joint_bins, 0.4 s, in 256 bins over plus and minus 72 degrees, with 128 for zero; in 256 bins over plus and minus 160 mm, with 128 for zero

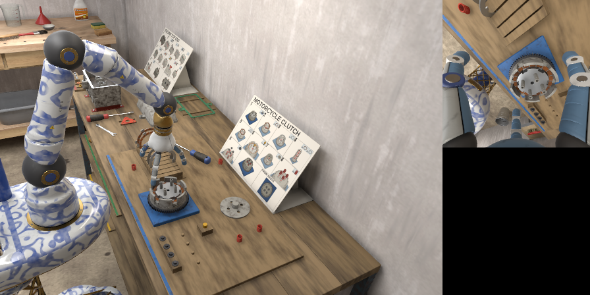R joints -3 12 -7 121 9 50 61, 416 0 148, -4 9 -99, 31 -94 -10, 142, tips 0 -88 143, 76 44 143, -76 44 143. Torso joints 534. Base. Camera -36 -923 919, 51 66 -56, 82 -57 7

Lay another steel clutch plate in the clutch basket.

140 138 130 117 154 144 115 255 128 128 128 128 128 128 128 128 128 128 128 128 128
